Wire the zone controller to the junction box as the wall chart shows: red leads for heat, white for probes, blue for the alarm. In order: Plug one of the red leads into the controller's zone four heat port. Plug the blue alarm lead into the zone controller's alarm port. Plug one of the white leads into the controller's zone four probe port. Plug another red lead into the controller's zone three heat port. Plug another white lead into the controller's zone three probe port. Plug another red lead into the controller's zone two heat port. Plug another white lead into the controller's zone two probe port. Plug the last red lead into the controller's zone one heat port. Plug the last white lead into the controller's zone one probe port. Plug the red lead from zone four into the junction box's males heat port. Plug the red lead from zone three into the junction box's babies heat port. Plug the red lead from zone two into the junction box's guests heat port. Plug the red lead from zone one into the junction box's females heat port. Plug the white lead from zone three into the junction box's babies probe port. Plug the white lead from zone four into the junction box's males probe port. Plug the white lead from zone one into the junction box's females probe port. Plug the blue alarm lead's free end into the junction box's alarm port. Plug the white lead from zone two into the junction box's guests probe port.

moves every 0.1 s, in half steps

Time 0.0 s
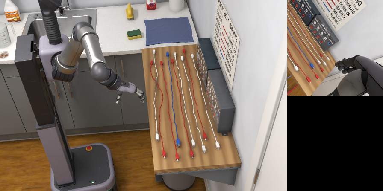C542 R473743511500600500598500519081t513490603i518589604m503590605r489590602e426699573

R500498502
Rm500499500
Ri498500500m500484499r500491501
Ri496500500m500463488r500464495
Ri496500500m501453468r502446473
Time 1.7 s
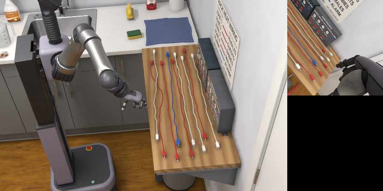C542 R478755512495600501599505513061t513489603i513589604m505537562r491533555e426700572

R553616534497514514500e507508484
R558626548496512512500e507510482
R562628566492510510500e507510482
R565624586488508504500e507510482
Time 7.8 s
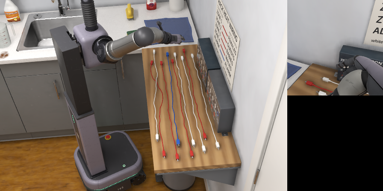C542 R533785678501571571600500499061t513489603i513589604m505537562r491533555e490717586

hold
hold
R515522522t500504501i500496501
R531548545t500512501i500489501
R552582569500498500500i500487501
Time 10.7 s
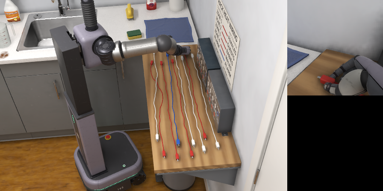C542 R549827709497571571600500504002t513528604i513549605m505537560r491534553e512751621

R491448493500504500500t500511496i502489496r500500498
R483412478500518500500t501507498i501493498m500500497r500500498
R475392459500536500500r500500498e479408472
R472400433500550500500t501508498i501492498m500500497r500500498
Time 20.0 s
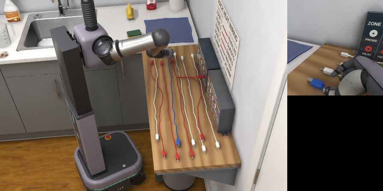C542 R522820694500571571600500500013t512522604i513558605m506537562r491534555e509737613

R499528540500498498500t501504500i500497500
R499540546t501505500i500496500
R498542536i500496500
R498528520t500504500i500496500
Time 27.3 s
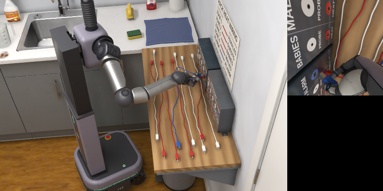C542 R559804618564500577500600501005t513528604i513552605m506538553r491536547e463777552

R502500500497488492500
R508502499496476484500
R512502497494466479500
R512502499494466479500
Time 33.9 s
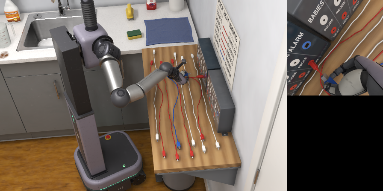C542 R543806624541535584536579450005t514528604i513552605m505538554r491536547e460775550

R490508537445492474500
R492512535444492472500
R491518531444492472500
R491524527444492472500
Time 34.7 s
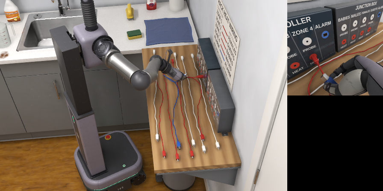C542 R541814632550566556558522422005t514528604i513552605m505538554r491536547e486757561

R495556513464496482500
R497560508t500505499i501494498
R496544504t500502500i500498500
R498524500t500499500i500501500
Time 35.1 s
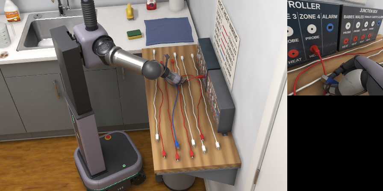C542 R541825633556571543561500421006t514527604i514552605m505538554r491536547e497754572

R498508500t500498500i500502500
R498502500t500497500i500503500
Rt500496500i500504500
Rt499492500i499507500m500500503r500499503
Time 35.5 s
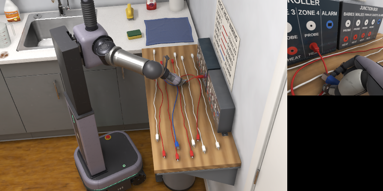C542 R540826633556571543561500421010t514524605i513556606m505538554r491536547e498754573

Rm500499505r500498505
R498492500m500499506r500498506
R491478495t499498500i500501500m500499505r500499505
R483462490m500500502
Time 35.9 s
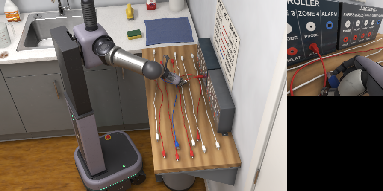C542 R540825633556571543561500421019t513517605i513561605m505537560r491533554e497754572

R476452487m500500502
R476452487m500500502
R485468492r500500501
R492484497
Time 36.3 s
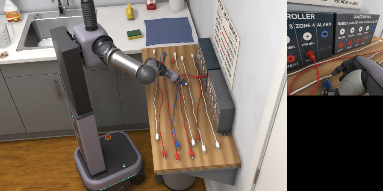C542 R537817630556571543561500421019t513517605i513561605m505536562r491534555e490755565

hold
hold
hold
hold
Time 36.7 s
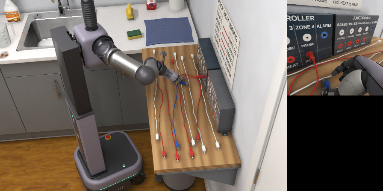C542 R536817630556571543561500421019t513517605i513561605m505536562r491534556e489755564

hold
hold
hold
hold
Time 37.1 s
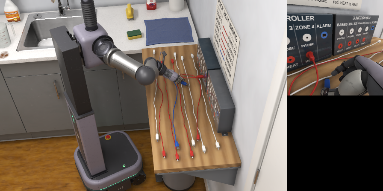C542 R536817630556571543561500421019t513517605i513561605m505536562r491534556e489755564

hold
hold
hold
hold
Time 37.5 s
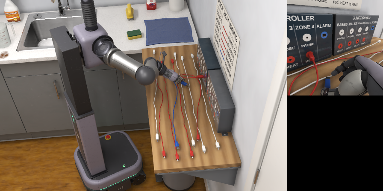C542 R536817630556571543561500421019t513517605i513561605m505536562r491534556e489755564

hold
R494500505500520500500t500502500i500498500
R491502509500542500500t500506499i500494499r500500499
R488504515500558500500t500503500i500496500r500501500
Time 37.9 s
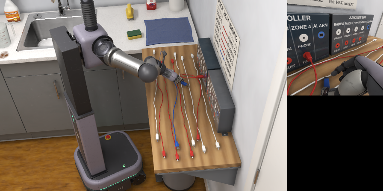C542 R536817630558571540556500417018t513518605i513561605m505536562r491534556e494753569

R488504517498562500500t500505499i500495499
R488504517498564500500t501510498i501490498m500500498r500500498
R487504514500564500500t500502500i500498500m500501500r500499500e548502601
R487506514500564500500t501506499i501494499m500500499r500500499e539492598
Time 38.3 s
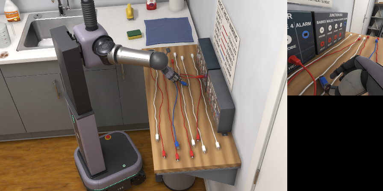C542 R535818632569571512517500402005t513527603i514552604m505536561r491534554e506751588

R489506513500564500500t499495501i499506501m500500501r500500501e531482593
R490506515498564500500m500500501e523482594
R490508515498560500500e516482585
R491504511500542500500
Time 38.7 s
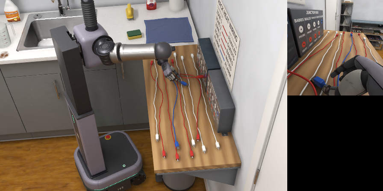C542 R533820633570571488484500401011t513523604i513556605m505537562r491534555e511748604

hold
hold
hold
hold
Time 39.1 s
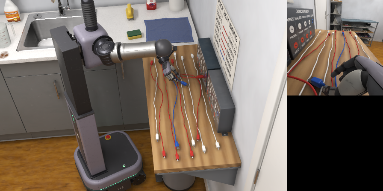C542 R532820633567571479470500405012t512522604i513557605m505537562r491534555e511748607

R518508498498520500500e502496520
R538518494498536500500t500504500i500497500e503492540
R543528493500534500500t500505500i500496500e503496546
R534532494500520500500i500496500e502500536
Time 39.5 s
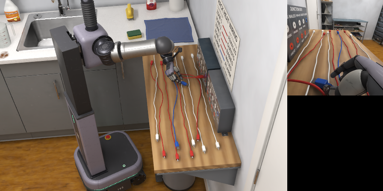C542 R537823632563571469456499410009t512525604i513555605m505537562r491534555e512747612

R518524496t500504500i500496500e501500524
R506512497t500503500i500496500
Rt500503500i500496500
Ri501496499
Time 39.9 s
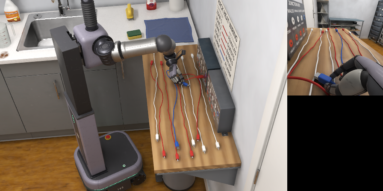C542 R540826631562571467453499412005t512527604i513552606m505537562r491534555e512747615

Rt501510497i502490497m500500498r500500498
R498494500t502516494i503484494m500500497
R498476498500496500500t502518494i503483494r500500497e496476498
R498452496500490500500m500500497e489448493
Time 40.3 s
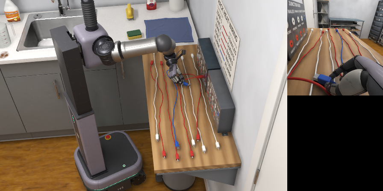C542 R540825631562571467454499411002t512529604i514550605m505537560r491534553e512746615

R499420488500476500500r500500498e479422472
R498404484500464498500i501483493m500500497r500500498e472416447
R498424486500470498500r500500498
R497460492
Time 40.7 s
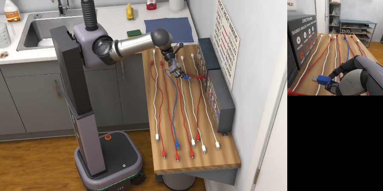C542 R540811629567571478469500405002t511530604i515550606m505537557r491534551e508733608

Rm500500498r500501498
hold
hold
R496498502500500500500m500500498r500501498
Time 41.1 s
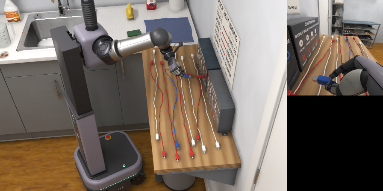C542 R540810629568571480471500404002t511530604i514550606m505537555r491535549e507732607

R498492496500496500500
R508468479500480500500
R522446461500462500500
R550452448500450500500
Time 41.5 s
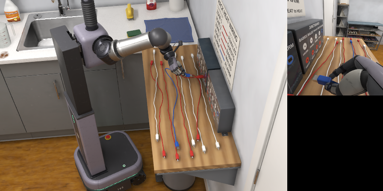C542 R542806626569571486481500402002t511530604i514550606m505537553r491536547e504729601

R574474447500450500500
R584494462500464500500
R577502483500480500500
R550502498
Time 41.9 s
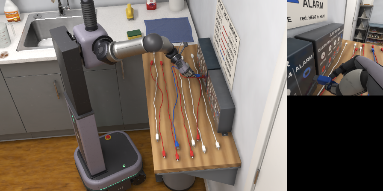C542 R555803619570571503504500400002t511530604i514550606m505537553r491536547e500728589

hold
hold
hold
hold
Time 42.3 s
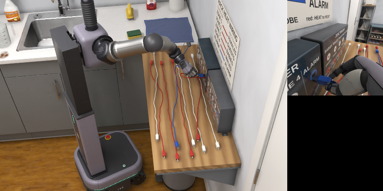C542 R558803619570571504505500400002t511530604i514550606m505537553r491536547e500728590

hold
R494498501507500489500
R490498499512502481500
R486498498517504474500
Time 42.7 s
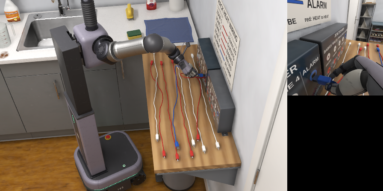C542 R558803619573569505505502400002t511530604i514550606m505537553r491536547e500728589

R484500500519504474500
R488500501514504480500
hold
hold
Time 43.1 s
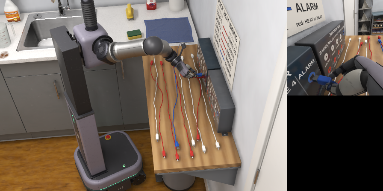C542 R556803619582557510504511401002t511530604i514550606m505537553r491536547e499730587

hold
R498498500
hold
R500498500502500502500
R502498502504502504500
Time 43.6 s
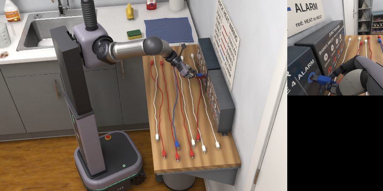C542 R556803619582557510504511401002t511530604i514550606m505537553r491536547e499730586

R504496502
R506496501
R508498501
R512498503
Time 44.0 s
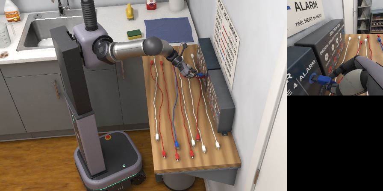C542 R557803619581558510503513401002t511530604i514550606m505537553r491536547e499730586

R515500504
R515500506
R511498505
hold
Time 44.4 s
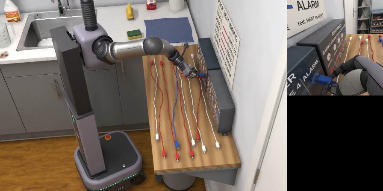C542 R559803619581558510502513401002t510530604i514550605m505537553r491536547e500730587

hold
hold
hold
R509500505502500500500t505520492i503479491m500501500
R511500507506502499500t507530485i505470483
